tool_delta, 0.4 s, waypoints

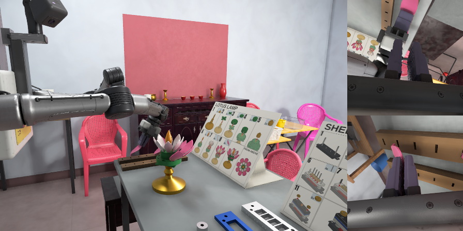R -153 314 1019, -47 86 -20, 79 51 33, 4. L -224 157 1025, 33 94 -11, -43 25 87, 12. Base. Camera 1178, 0 17 98, 100 0 0

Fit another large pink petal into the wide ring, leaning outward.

R476453430496501487496 L500499501500499500500 B500499500
